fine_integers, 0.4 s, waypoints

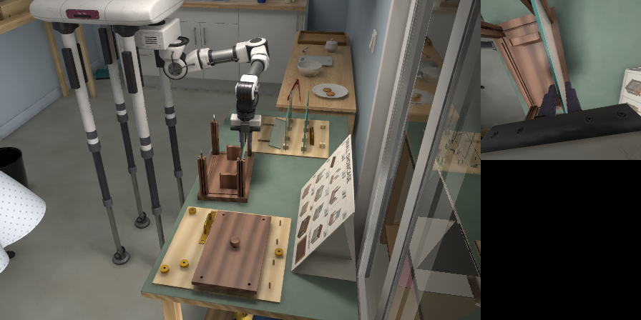R 610 -305 160, 0 0 -100, 100 10 0, 18. Base. Camera 873 -1618 965, -18 82 -55, 98 20 -1
60977,-30475,15989,-21095,-23275,50,1769,0,0,0

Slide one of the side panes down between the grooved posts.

61414,-29550,19759,-21098,-23279,98,1769,-7,-31,-1
